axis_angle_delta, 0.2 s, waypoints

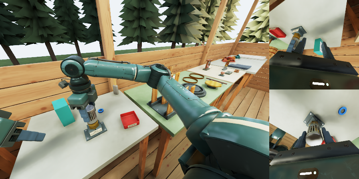R 458 -61 912, 0 0 -100, 80 -60 0, 51. L 403 103 961, 40 -27 -88, 57 82 0, 53. Base. Camera 104 -52 1204, 71 -50 -50, -57 -82 0

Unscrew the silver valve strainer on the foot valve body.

right position: 0.0 0.0 0.0; rotation: -0.31 0.58 -0.75 0.3; gripper: 5.4
left position: 0.0 0.0 0.0
base: 0.0 0.0 0.0
